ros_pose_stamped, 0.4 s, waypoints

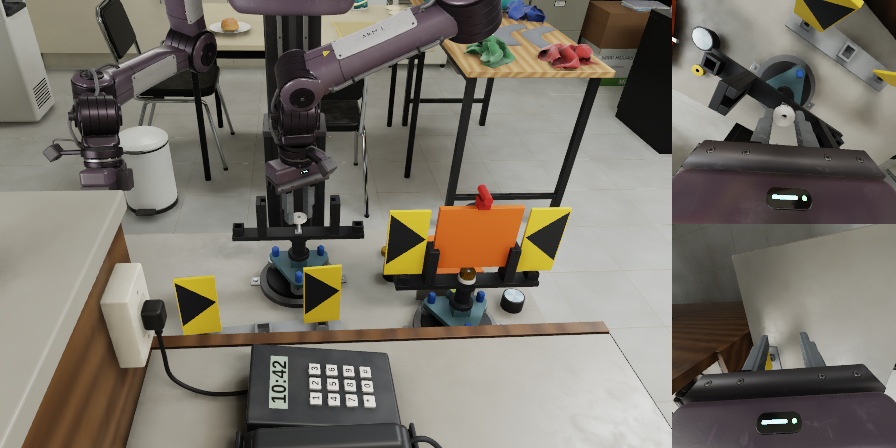R 376 -340 171, 34 0 -94, -94 1 -34, 44. L 335 3 173, 0 0 -100, 50 -87 0, 31. Base. Camera 1193 -2 764, -81 7 -58, 7 100 3
right_pose: {position: {x: 0.3760, y: -0.3400, z: 0.1711}, orientation: {x: -0.694, y: 0.698, z: -0.122, w: 0.125}}
right_gripper: {position: 0.0437}
left_pose: {position: {x: 0.3350, y: 0.0031, z: 0.1731}, orientation: {x: 0.967, y: 0.257, z: 0.000, w: 0.000}}
left_gripper: {position: 0.0307}
base: {forward: 0.0000, left: 0.0000, turn_left: 0.000}

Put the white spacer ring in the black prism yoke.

right_pose: {position: {x: 0.3760, y: -0.3403, z: 0.1710}, orientation: {x: -0.694, y: 0.698, z: -0.122, w: 0.125}}
left_pose: {position: {x: 0.3355, y: 0.0039, z: 0.1620}, orientation: {x: 0.966, y: 0.257, z: 0.000, w: 0.001}}
left_gripper: {position: 0.0000}
base: {forward: 0.0002, left: -0.0001, turn_left: 0.000}
